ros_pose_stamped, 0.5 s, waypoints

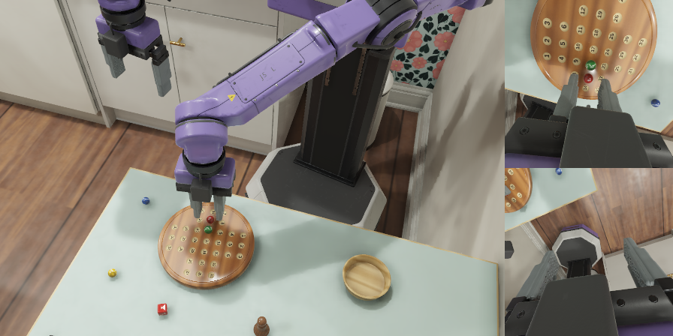R 533 -214 220, 0 0 -100, 0 -100 0, 94. L 630 -21 56, 8 3 -100, 36 -93 0, 30. Camera 1007 275 778, -55 -30 -78, -48 88 0
right_pose: {position: {x: 0.5334, y: -0.2137, z: 0.2203}, orientation: {x: -1.000, y: 0.000, z: 0.000, w: 0.000}}
right_gripper: {position: 0.0940}
left_pose: {position: {x: 0.6304, y: -0.0214, z: 0.0558}, orientation: {x: -0.982, y: -0.182, z: -0.041, w: 0.007}}
left_gripper: {position: 0.0304}

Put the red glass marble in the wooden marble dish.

right_pose: {position: {x: 0.5332, y: -0.2136, z: 0.2204}, orientation: {x: -1.000, y: 0.000, z: 0.000, w: 0.000}}
left_pose: {position: {x: 0.6310, y: -0.0211, z: 0.0309}, orientation: {x: -0.983, y: -0.181, z: -0.041, w: 0.008}}
